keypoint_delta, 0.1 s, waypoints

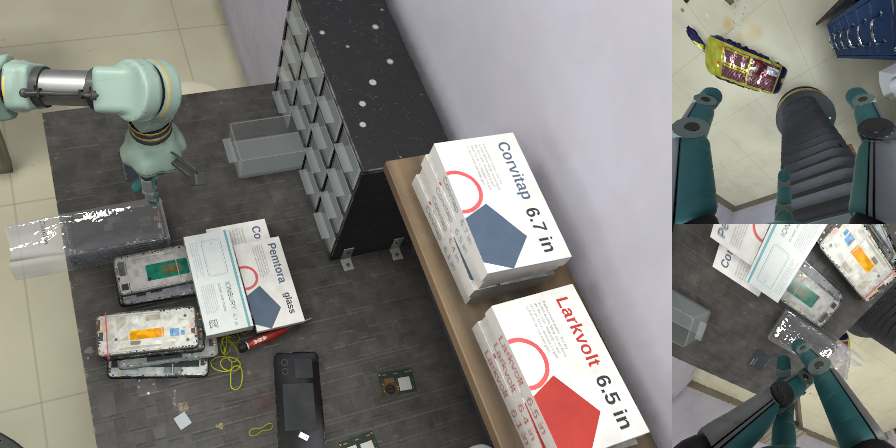R -105 1028 647, 4 100 1, -93 4 -36, 30, tips 0 34 130, 12 12 155, -15 8 156. L -643 973 655, 0 100 0, 95 0 31, 142, tips 0 82 147, 71 -41 147, -71 -41 147. Camera 1995, 15 85 50, 98 -17 0

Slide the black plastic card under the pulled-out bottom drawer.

R453547588504499504505501502t500500500i500500500m500500500 L500500500501500500501500500
